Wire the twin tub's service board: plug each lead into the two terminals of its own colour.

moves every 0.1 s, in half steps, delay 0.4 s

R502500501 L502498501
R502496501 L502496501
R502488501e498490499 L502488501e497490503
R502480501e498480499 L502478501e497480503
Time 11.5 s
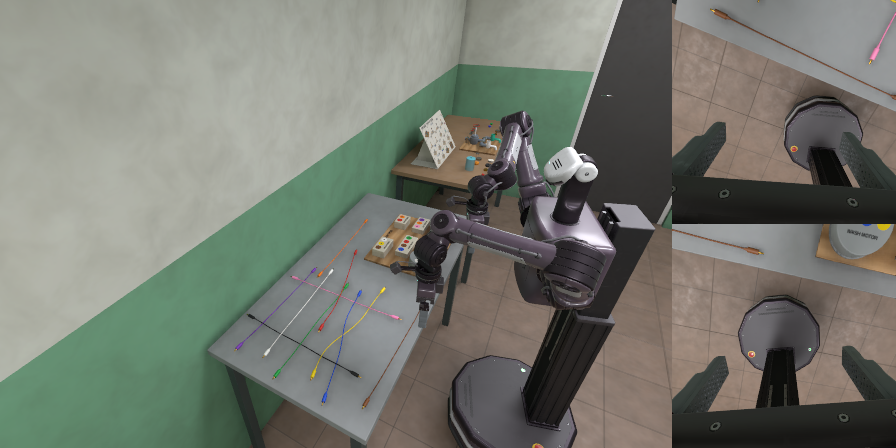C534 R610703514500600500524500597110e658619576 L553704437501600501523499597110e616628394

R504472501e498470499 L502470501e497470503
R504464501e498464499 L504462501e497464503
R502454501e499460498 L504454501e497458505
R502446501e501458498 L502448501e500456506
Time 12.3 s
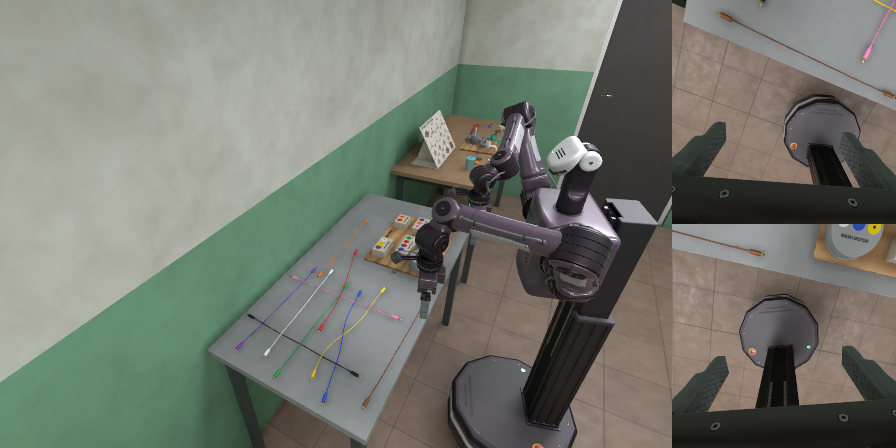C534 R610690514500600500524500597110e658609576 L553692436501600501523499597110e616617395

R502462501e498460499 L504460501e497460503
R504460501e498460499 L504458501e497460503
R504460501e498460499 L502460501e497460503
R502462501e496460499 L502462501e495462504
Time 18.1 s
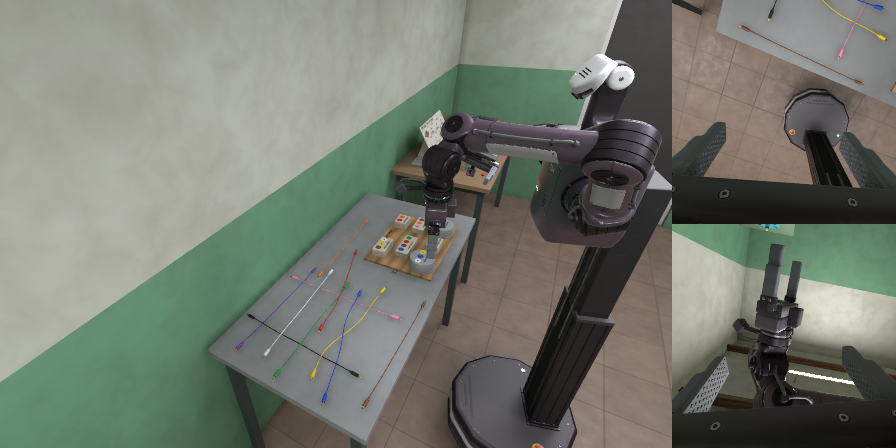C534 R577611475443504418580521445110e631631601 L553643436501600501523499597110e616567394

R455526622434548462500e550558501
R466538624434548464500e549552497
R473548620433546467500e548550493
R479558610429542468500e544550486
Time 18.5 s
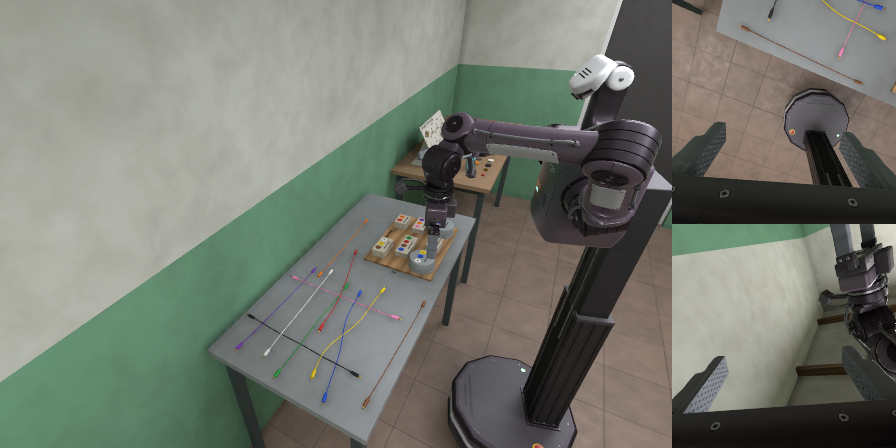C534 R561610501414492449549460423110e643650603 L553643437501600501523499597110e616567394

R484566598427540468500e536554480
R484574585424536471500e534556472
R483582573423534476500e532560464
R484588561421532478500e529562455
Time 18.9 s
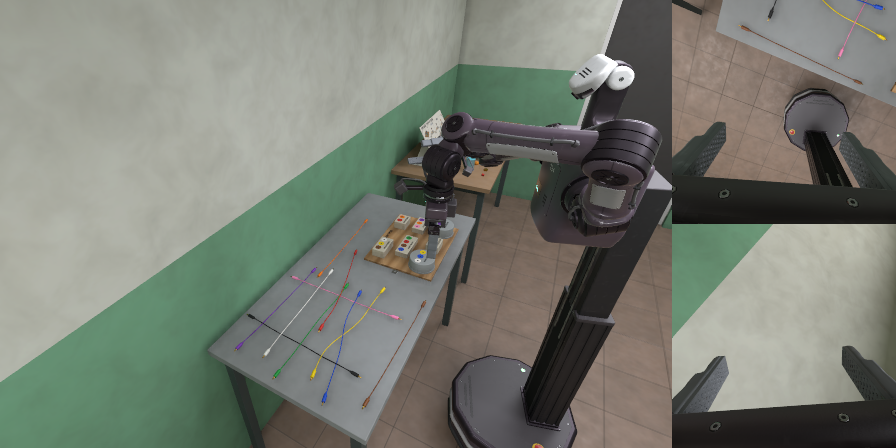C534 R554621527401500484509416447110e655661602 L553643437501600501523499597110e616567394

R483594552420530481500e529562446
R486602545420530483500
R490608538423532484500
R496612532425534485500
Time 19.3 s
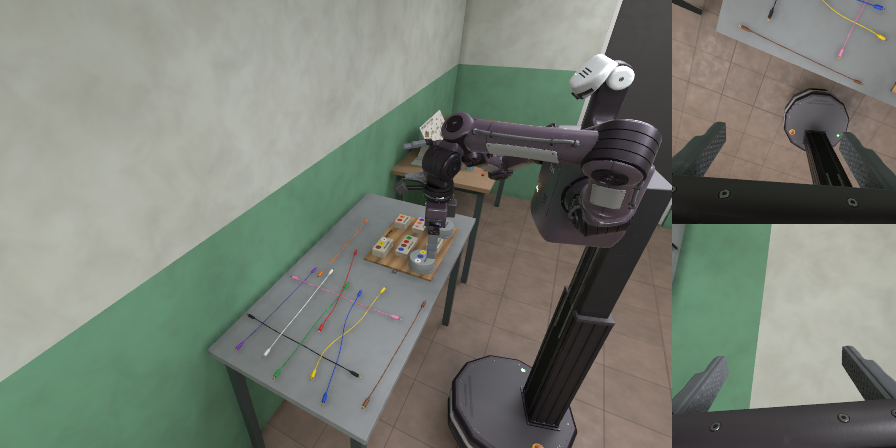C534 R551637542401515504485401496110e661670597 L553643437501600501523499597110e616567394

R502614529430534486500
R509614526436534487500
R517610522442534485500
R524606518448534485500e530522444
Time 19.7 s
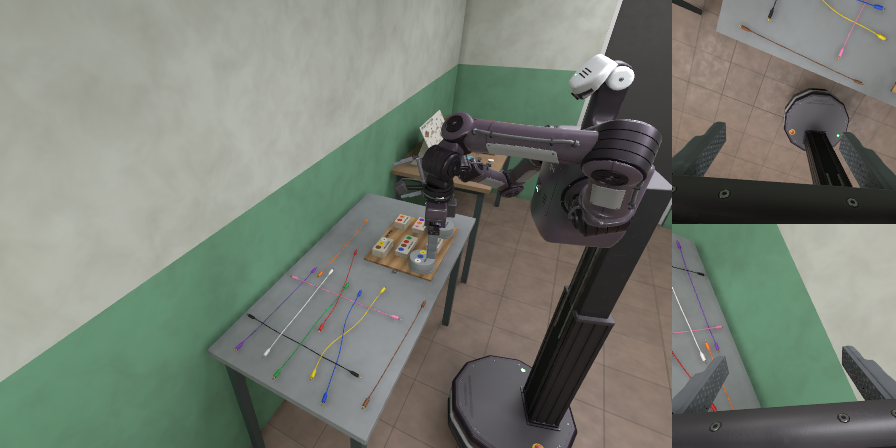C534 R547660552406533512479421557110e669683584 L553643437501600501523499597110e616567394

R527600515455532488500e530514452
R531592514461530488500e529512455
R532582510466528489500e525510456
R531572506471524492500e520508461
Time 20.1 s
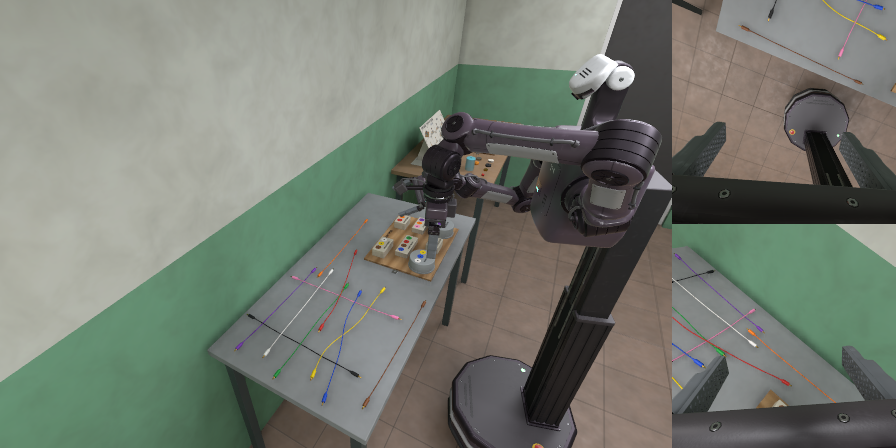C534 R550689558416552516495463593110e679693566 L553643436501600501523499597110e616567394

R528560505477520492500e516504469
R524548504481516493500e511502474
R519536503486514496500
R515524502491510496500
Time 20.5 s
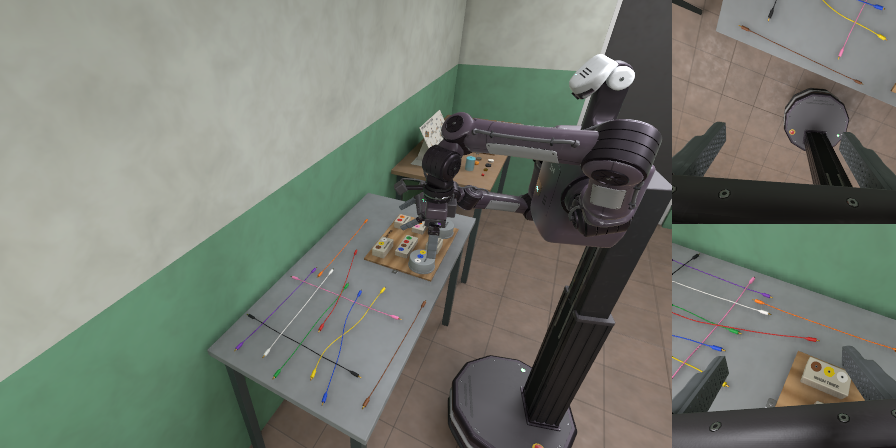C534 R556707560424563517513489599110e686695557 L553643437501600501523499597110e616567394

R509512502
hold
R502498501500500500500
hold
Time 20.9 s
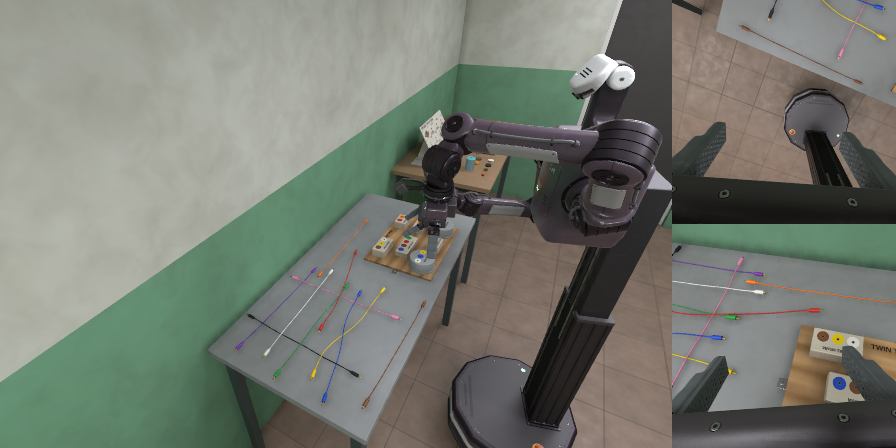C534 R560716560429568518524499597110e689695552 L553643436501600501523499597110e616567394

hold
R502498499
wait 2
L502500499501502502500
L499504496502504501500
L497508490505504503500
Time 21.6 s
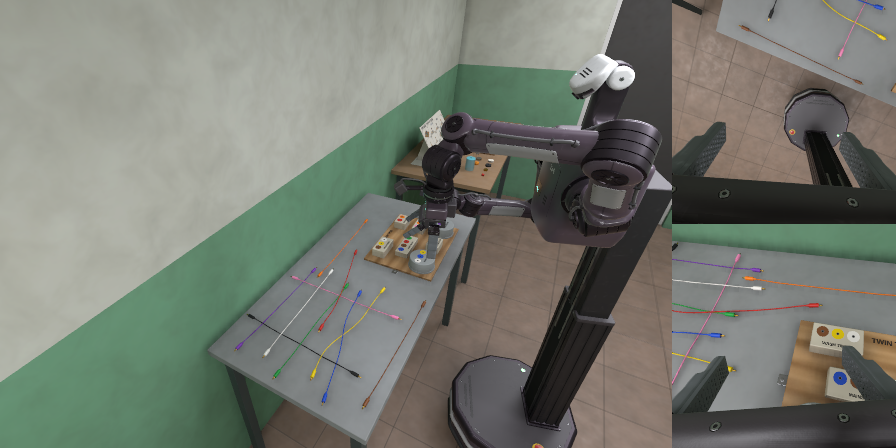C534 R561717560429568518524500597110e689695552 L553643436501600501523499597110e616567394

L494512487505506503500
L494516485507508504500
L491522484510510506500
L491526482510512507500
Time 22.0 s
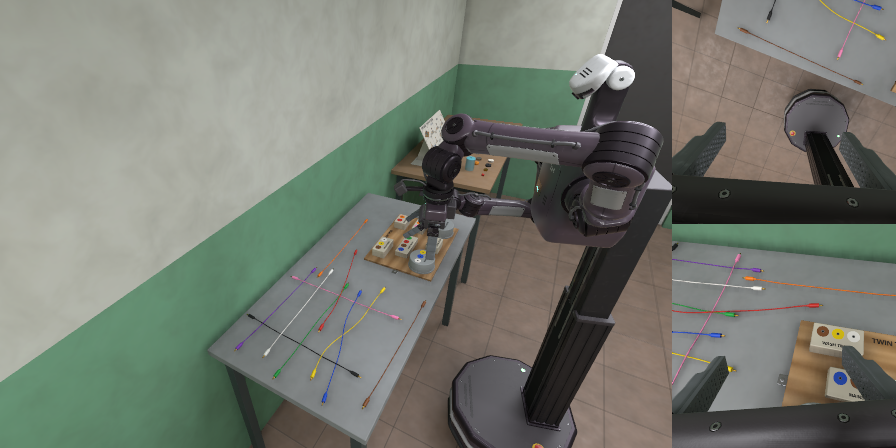C534 R561717560429568518524500597110e689695552 L552644436500600502525498597110e616567393

L488530480511514509500e501538460
L487534483513516511500e501546458
L487540485513516511500e505548457
L488542487514516513500e507554457
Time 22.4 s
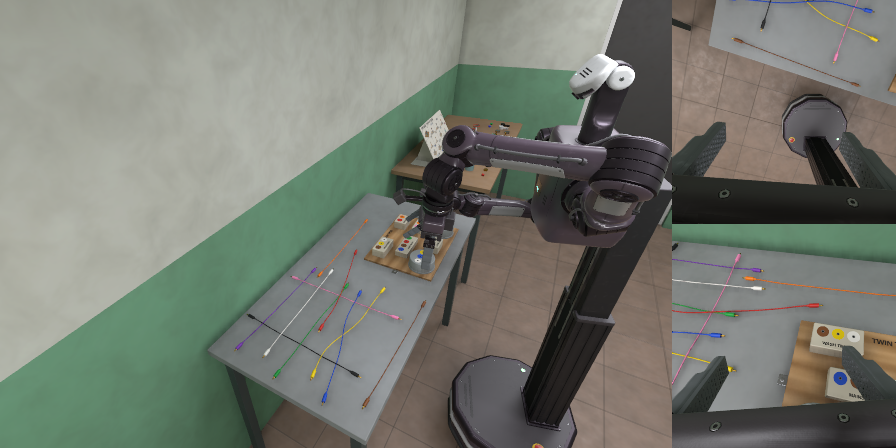C534 R560717560429568518524500597110e689695552 L549649432496599510533492594110e617573386

L490546493516516514500
L489550497517518516500
L490554503518518520500
L493554510519516522500
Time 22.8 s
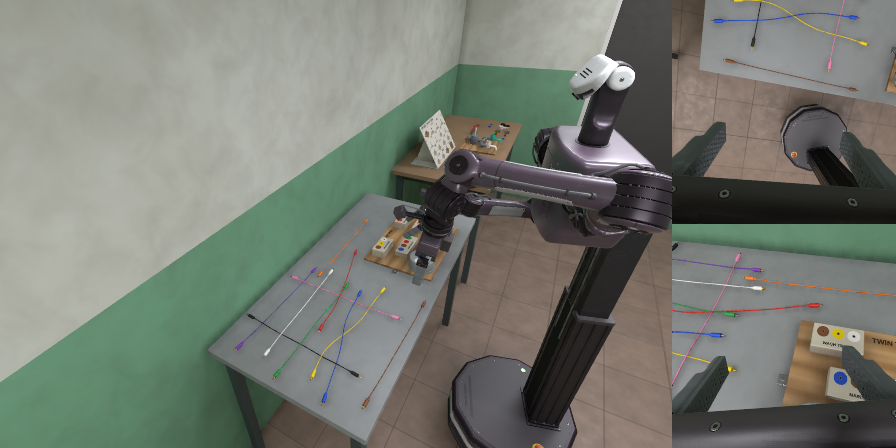C534 R560717560429568518524500597110e689696552 L546658428490597521545486588110e619584375

L493554519519516522500
L493554527519514524500
L496554537519512524500
L498548544520512526500
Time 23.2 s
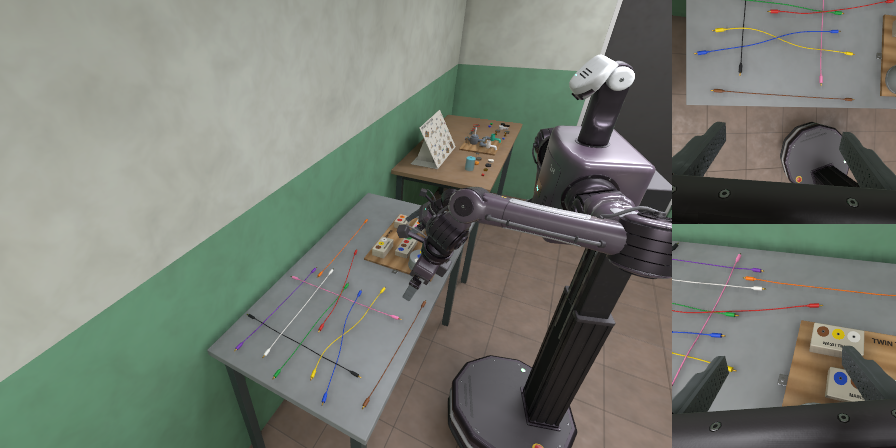C534 R560717560429568518524500597110e689696552 L543670428480591536559481579110e622600366

L500542552518510528500
L500538560518506528500
L499530565518504528500e522594511
L498524567516502529500e524600518
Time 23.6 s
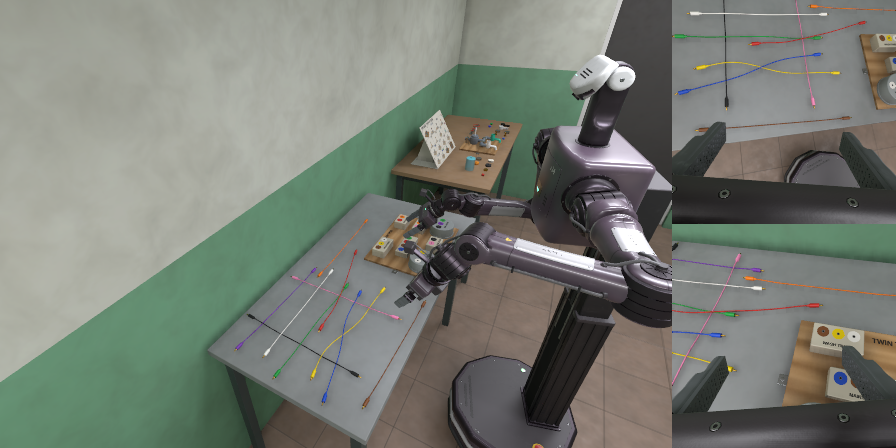C534 R560717560429568518524500597110e689696552 L541682436469580552570482569110e627622361

L492514569516498529500e524600527
L486508562514492529500e524598535
L480504553512486528500e524596543
L472502541509480526500e527590551
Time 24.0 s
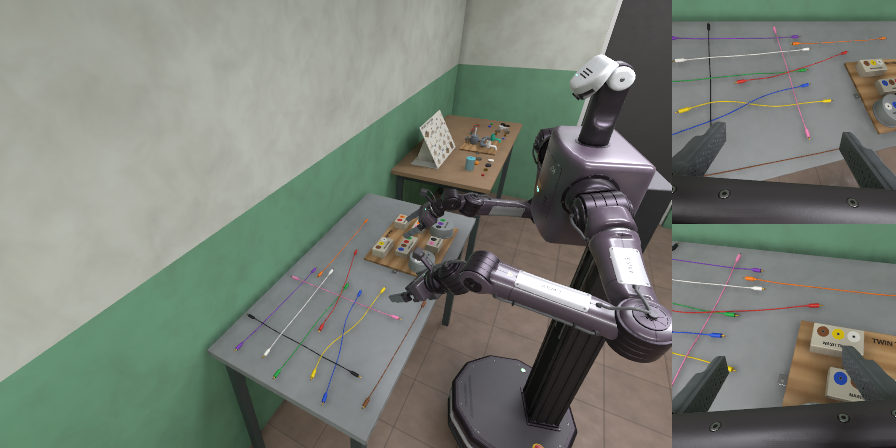C534 R561717560429568518524500597110e689696552 L540689450455564563575489565110e632644363

L468504528504476524500e526584557
L471510514501472518500e527578561
L474518503499468511500e528570563
L479526498497468505500e526562565
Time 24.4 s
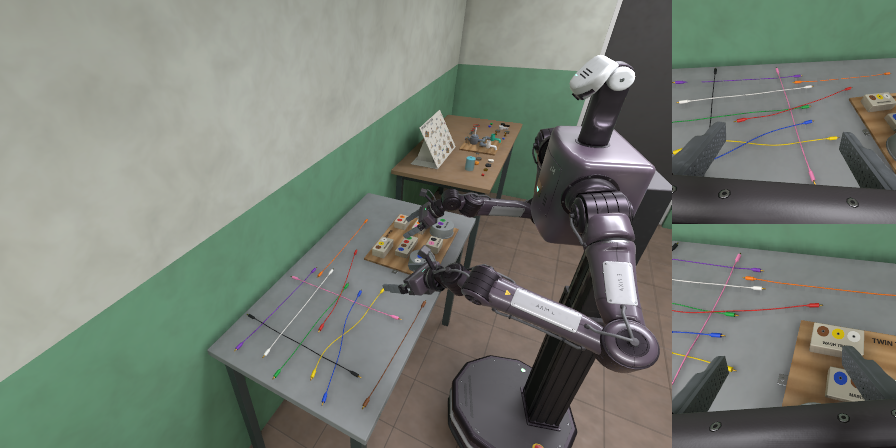C534 R560717560429568518524500597110e688696552 L535691461437547562570498572110e638665372

L488532495496470499500e527556567
L497536497494472493500e525548568
L506538498495474489500e523542566
L513540503496478485500e522536564
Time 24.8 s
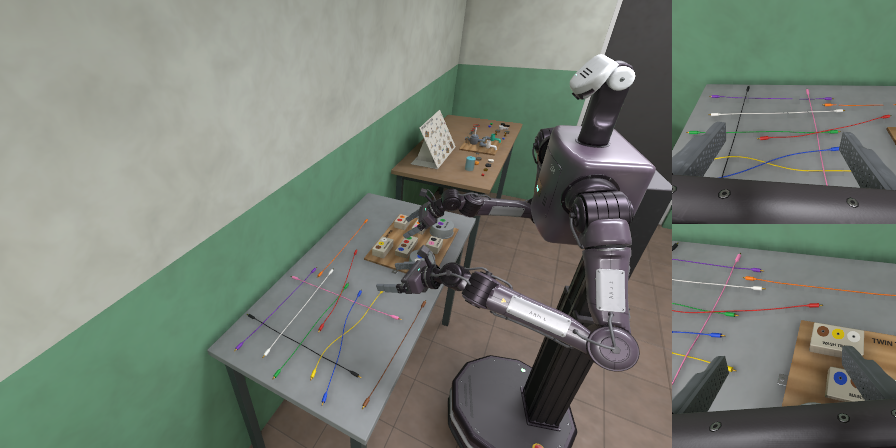C534 R561717560429568518524500597110e688695552 L528695463421541546552505585110e644680385

L520540505495482483500e519530561
L524538510495486483500e516524556
L525536514497488482500e514518552
L525530514500490484500e511514547
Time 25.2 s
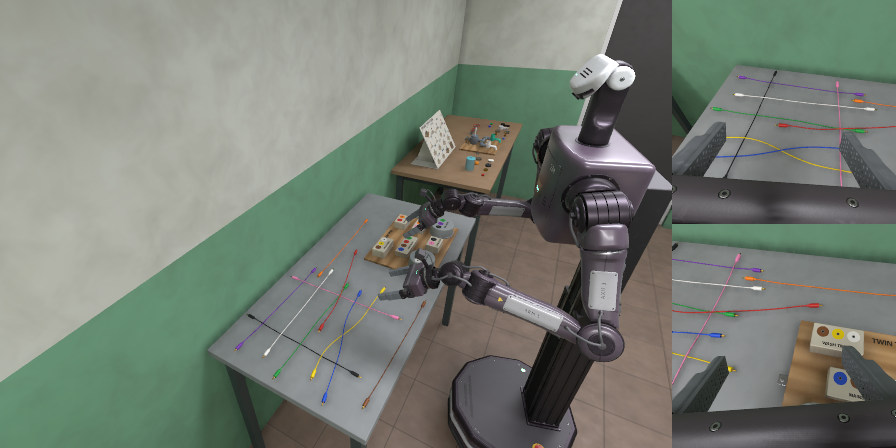C534 R561717560429568518524500597110e688696552 L528704462418549528535504594110e650690399

L525526514500494484500e509512541
L524522512498496486500e508510535
L520516513499496490500e506506529
L515512510500498492500e504504522
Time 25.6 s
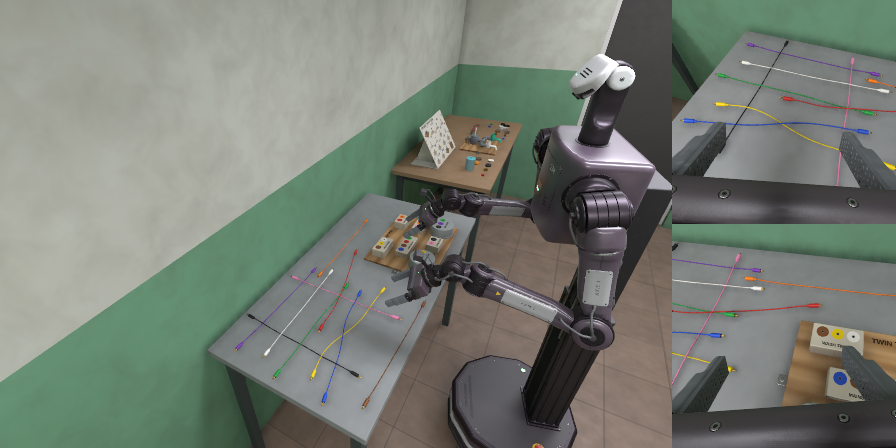C534 R561717560429568518524500597110e688695552 L533712465423560520526502596110e654694411

L510506506500500494500
L507502502
hold
hold
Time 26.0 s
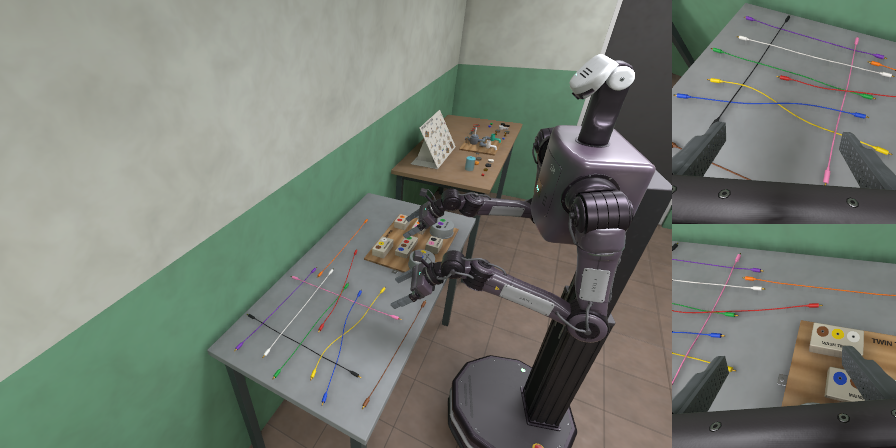C534 R561717560429568518524500597110e688695552 L537716468428567517524501597110e656695417

hold
hold
hold
L504498499
hold
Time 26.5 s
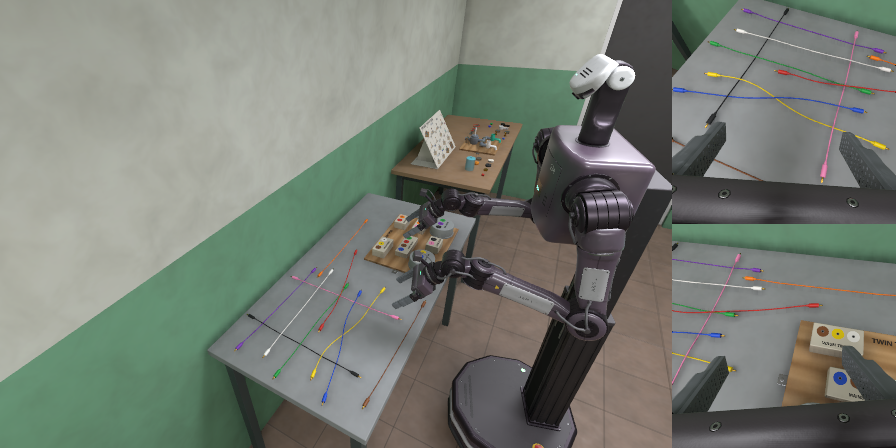C534 R561717560429568518524500597110e688695552 L538717468429568518524500597110e656695417

hold
L502498499
hold
B501499499
B506497497
B514494493
B523491488
B531487484
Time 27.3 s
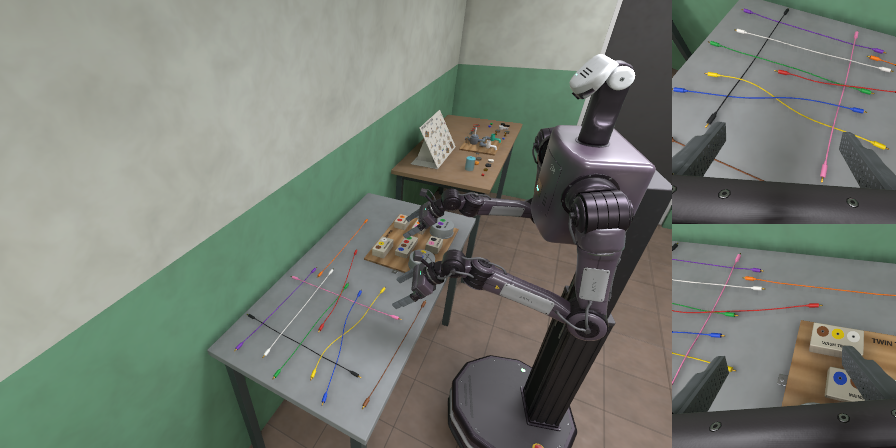C534 R561717561429568518524500597110e688695552 L538717468429568518524500597110e656695417

B537483481
B542481478
B547479475
B550477473
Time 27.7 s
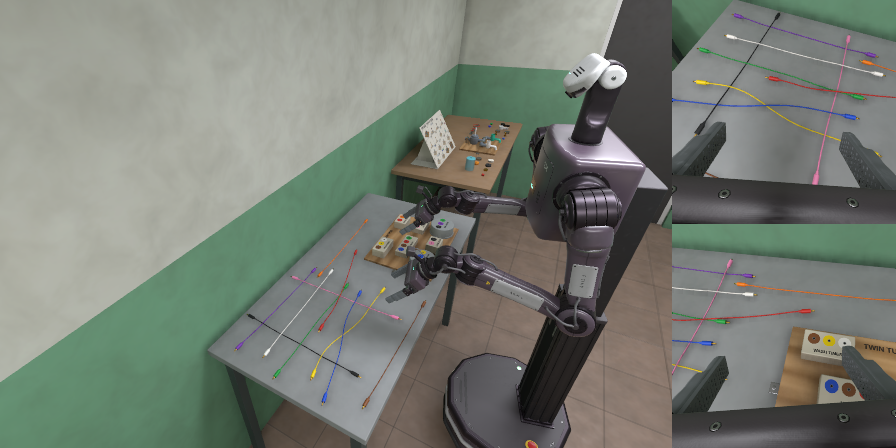C534 R556716570430568520527500596110e682695558 L530716478429568520528500596110e646695424

B552477473
B552477473
B552477473
B549477474
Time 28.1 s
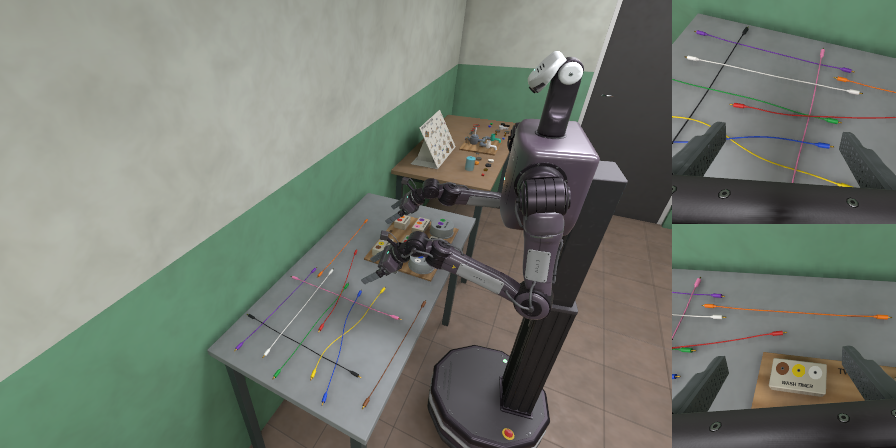C534 R546717590431568525533500594110e674696567 L515717500431568525534500594110e630695436

B546479475
B542481478
B536484481
B529487484
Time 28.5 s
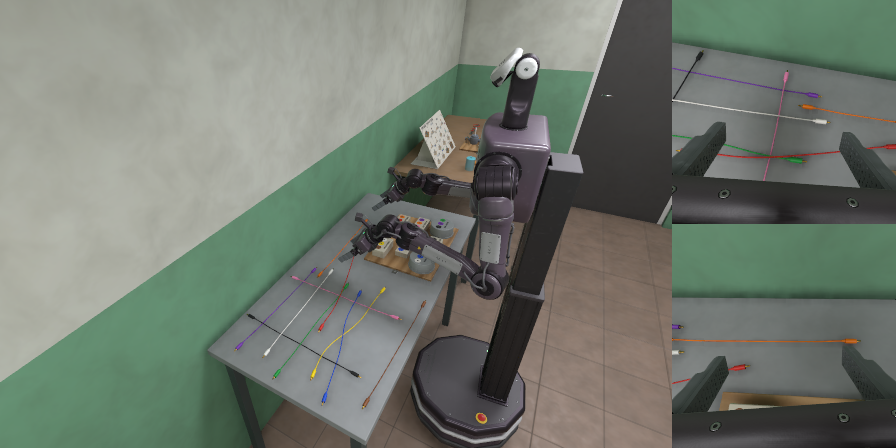C534 R536717617433568530541500591110e662695583 L497717530433568530541500591110e607695456

B522491488
B514494493
B506498497
hold
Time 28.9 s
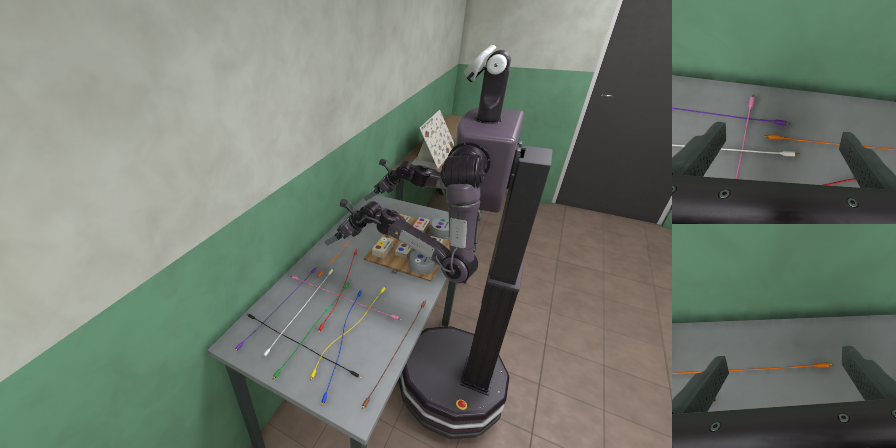C534 R530717639436568534547500588110e653695597 L486717555435568534547500588110e589695474

hold
hold
hold
hold
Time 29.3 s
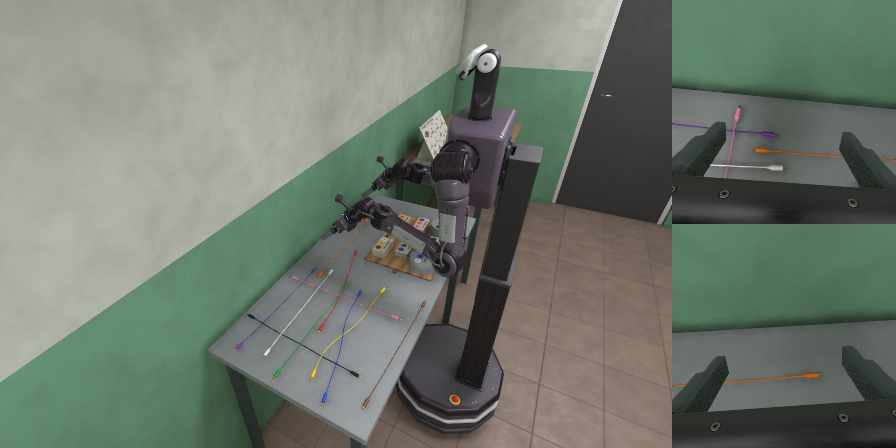C534 R529717644436568536549500587110e650695602 L483716561436568536549500587110e583695480

hold
hold
hold
hold
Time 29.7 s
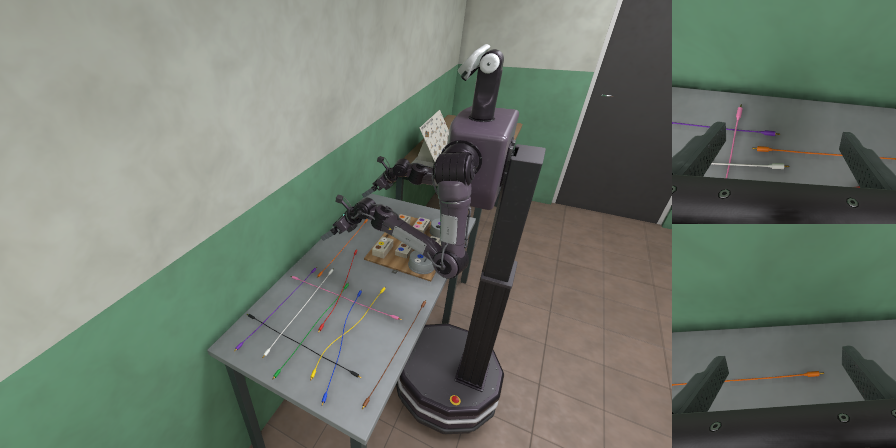C534 R528717644436568536549500587110e650695602 L483717561436568536549500587110e583695481

R502500499501498497460 L502500499497502499460
R500504504503494493460 L497504499493506500460
R500510507506490487460 L495510499486510499460
R502516508509486480500 L493514497480514498460
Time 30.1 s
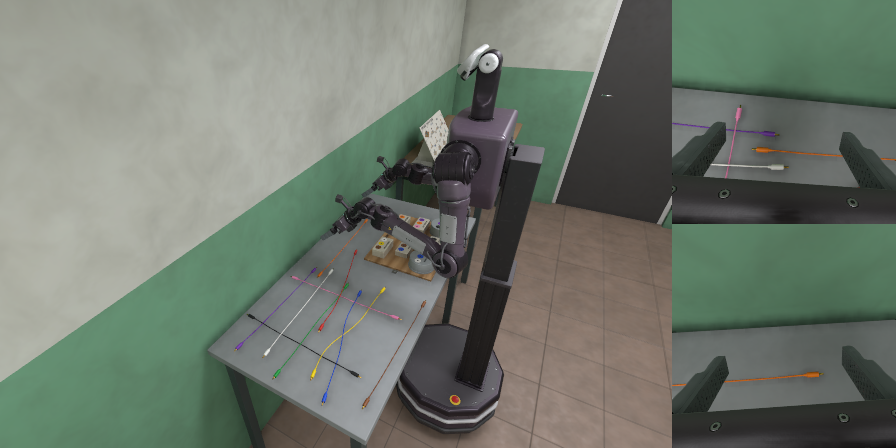C534 R529717644436568536549500587110e650695602 L483716561436568536549500587110e583695481

R502520511513480476460 L492520495473518498460
R501524513515476470460 L490524494466524497460
R499528517517472462460 L488530496457530495500
R501532521520466455500 L485532495450534495500
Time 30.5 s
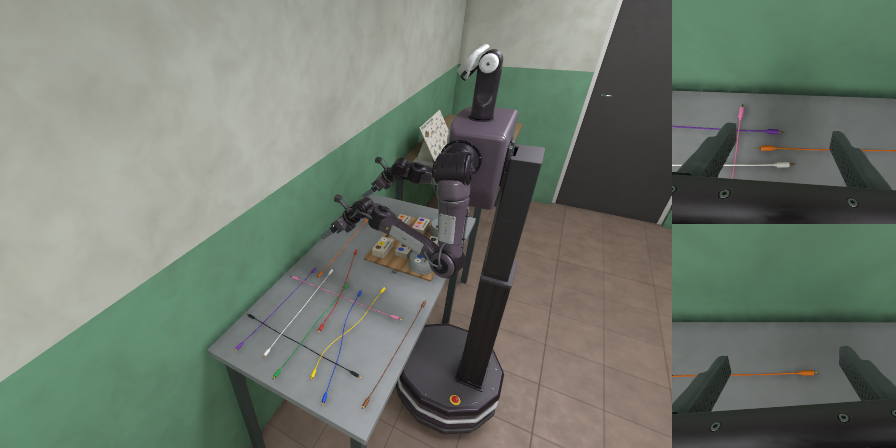C534 R528718645439572534543493590098e648696604 L482718561438571534554507584084e581695481

R501534521522462452500 L484534496448536494500
R500534519524460451500 L485534495445538493500
R498532520526460450500 L485532495443540494500
R500530519526460450500 L485530495445540493500
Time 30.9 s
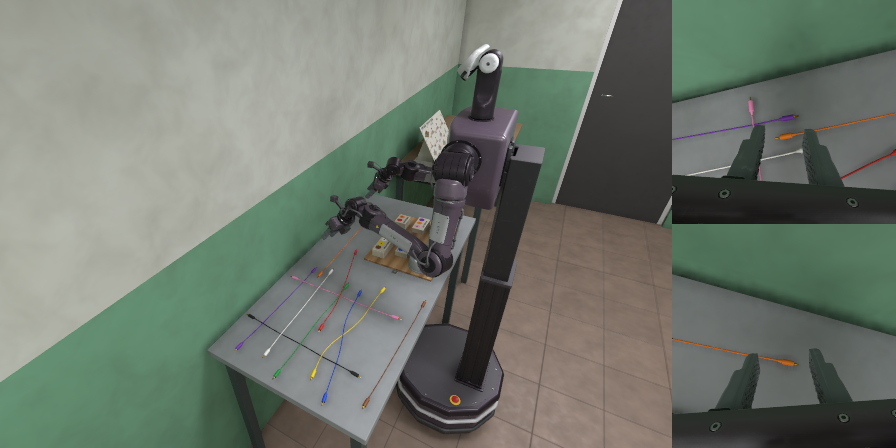C534 R528724649452581533520473594040e643695612 L479724560446581523570527567036e571695481

R500530519524462451500 L485530495445538493500
R500532519523462449500 L485530498445538493500
R498532520523460449500 L485530498445540493500
R497530518524460451500 L485530498445540493500
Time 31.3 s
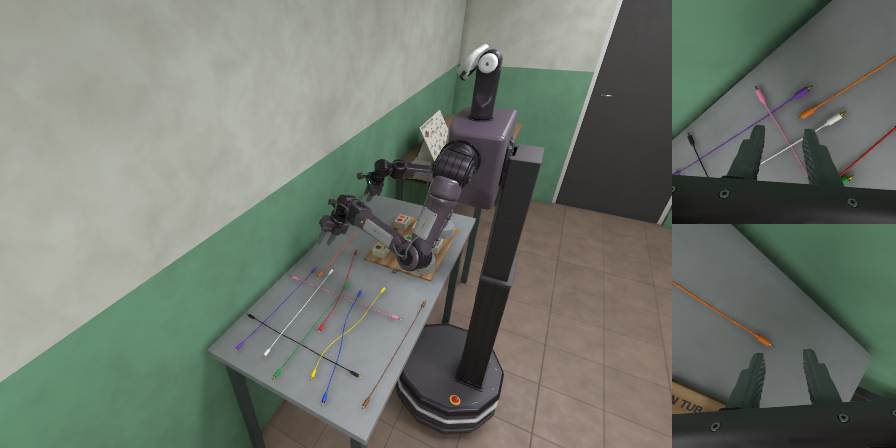C534 R527732653475589539478456587036e633692624 L475732559454589501585544527036e555691484

R498526513524462451500 L487526498445538493500
R499520510524462451500 L492522498446538495500
R498514508523464453500 L495516499449536496500
R499510505521466457500 L497510499450534495500
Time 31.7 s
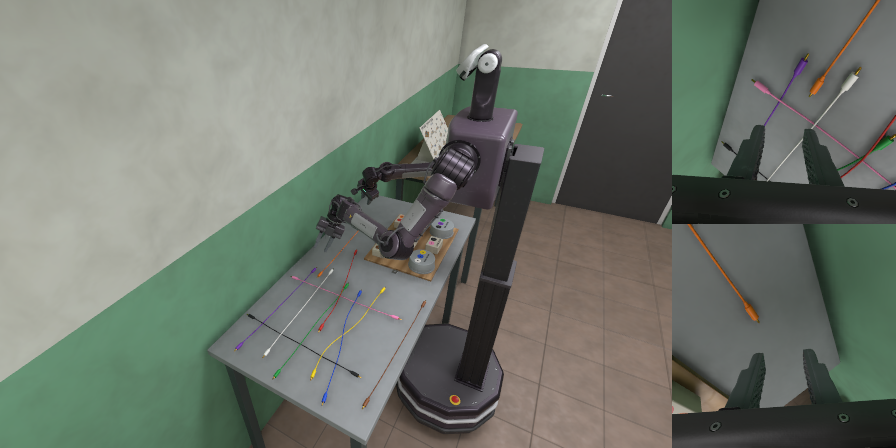C534 R526741659498585553433460562036e617684634 L471741559454585474588540476036e538684494

R501506502517470462500 L498506501459530494500
R502502499516474467500 L500502500467524496500
R502500499513480476500 L503498501473518498500
R501498497509486483500 L503498501480514498500
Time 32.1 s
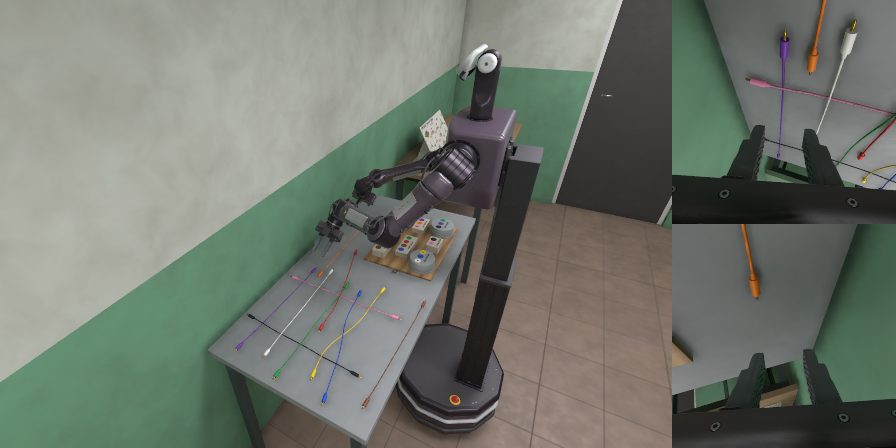C534 R526744661509574567410478537036e608679636 L468744559448574457579522443036e532679502

R501498497504492488500 L502498499487510498500
R501498497503496493500
L502498499497502499500
hold
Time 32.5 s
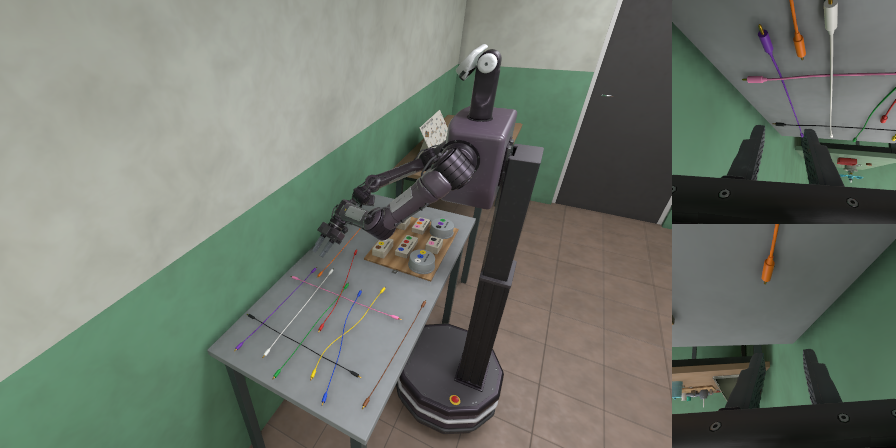C534 R525745661512564576402496519036e600676635 L468745559442564449568504427036e529676509

hold
hold
hold
hold
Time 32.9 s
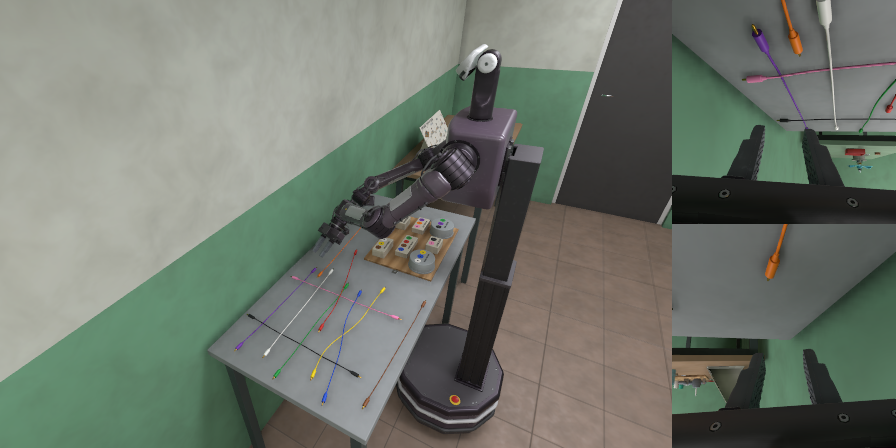C534 R525745661512561578401500516036e598675634 L468745559441562448565499424036e529675511

R503496498
hold
hold
R504498500
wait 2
R503508498e495508499 L503508498e500508507
R503524498e495526499 L503524498e500524507
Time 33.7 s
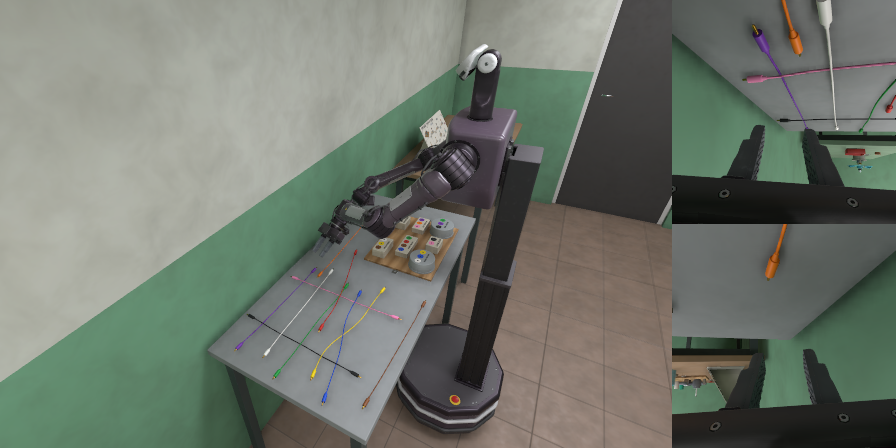C534 R525745661512562578401500516036e599675634 L468745559441562448565500424036e529675511

R502540499e493538497 L502540499e500538507
R500546500e492540495 L500546500e501540509
R501548497e490538494 L502548499e500538512
R501540497e492538495 L502540499e499538510
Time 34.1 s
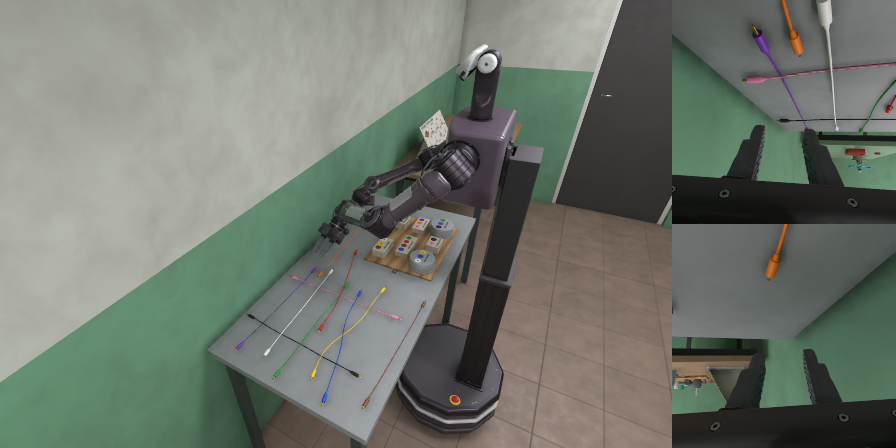C534 R526747661512562578401500516036e599678634 L468747559441562448565500424036e529678511

R502528499e498538501 L502528499e498540501
Re499524503 L503510498e498524501
Le499506505
hold
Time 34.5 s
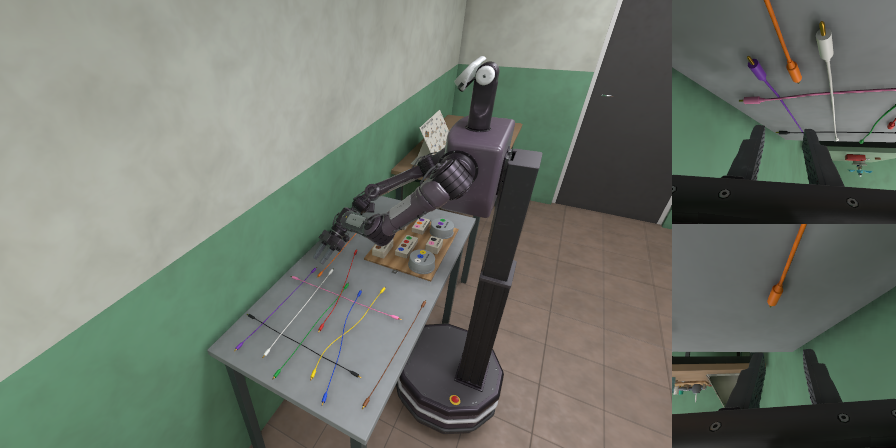C534 R525756661513562578401500516036e599685634 L468756559441562448566499424036e529685511

hold
hold
R503504498 L502504499
R504510500 L502510496
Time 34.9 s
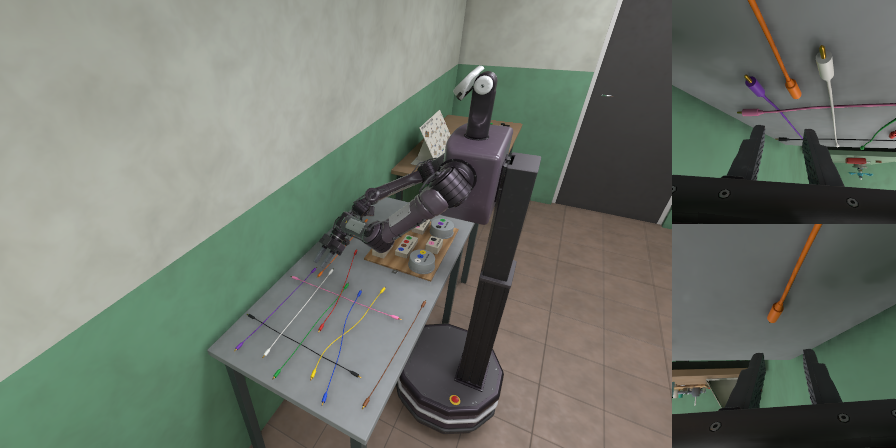C534 R525760661512562578401500516036e599691635 L468760559441562448565500424036e529690511

R504522500 L503520493501498502500
R504532500 L505532492
R504538500 L504538495
R504538500 L503536498
